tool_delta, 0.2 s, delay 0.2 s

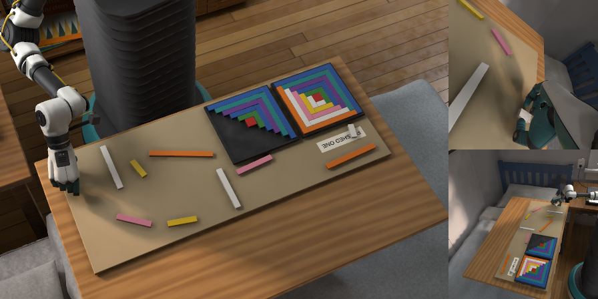R -343 1549 799, -1 100 1, 23 1 -97, 13, tips 17 27 107, 18 67 108, 6 43 74, -10 40 66, -21 39 60. Base. Camera 1563, 4 86 51, 100 -4 0

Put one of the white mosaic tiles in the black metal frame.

R500500500500500500491t500505500i501491500m500500500r500500500l500500500 B500500500
